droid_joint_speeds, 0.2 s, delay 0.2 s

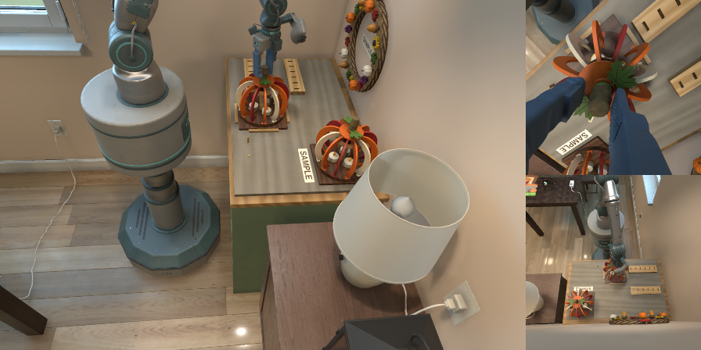R joints -11 20 121 0 39 66, 469 88 1033, 1 0 -100, 81 58 1, 37. Torso joints 254. Base. Camera 321 -987 1755, 10 63 -77, 99 -8 6

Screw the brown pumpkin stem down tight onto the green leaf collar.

[-0.05, -0.04, 0.09, -0.03, -0.03, -1.99, 0.59, 0.000, 0.000, 0.000, 0.00]
